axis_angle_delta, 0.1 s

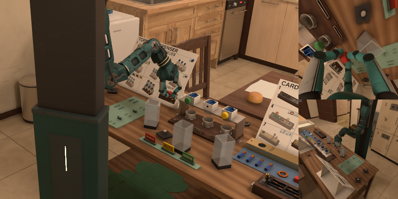R 386 -239 158, 13 -5 -99, -6 100 -6, 17, tips 0 -23 151, 4 2 147, -20 12 152. Base. Camera -1170 -494 883, 88 19 -43, 24 -97 6

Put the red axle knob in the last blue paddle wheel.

position: -4.1 -5.0 -0.1; rotation: -0.99 0.07 -0.09 0.4; gripper: 0.2; thumb: 0.0 1.6 -0.7; index: -0.9 -0.5 -0.6; middle: 1.8 -1.3 -1.1
base: 0.0 0.0 0.0
